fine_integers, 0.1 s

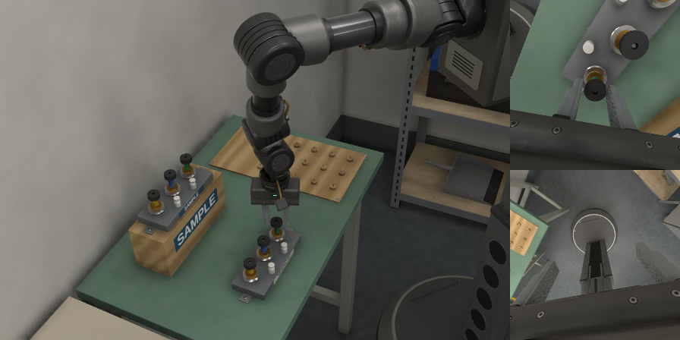R 306 -81 479, 0 0 -100, 0 -100 0, 110. L 102 604 72, 1 0 -100, 45 89 0, 34. Base. Camera -889 1000 1125, 72 -26 -64, -37 -93 -5
30556,-8127,47870,-31411,-2,-6,11000,10181,60361,7231,7290,30469,-9,3430,0,0,0

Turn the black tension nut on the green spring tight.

30546,-8130,47818,-31421,-10,1,11000,10122,60317,7209,-709,31370,-92,3430,3,-1,3
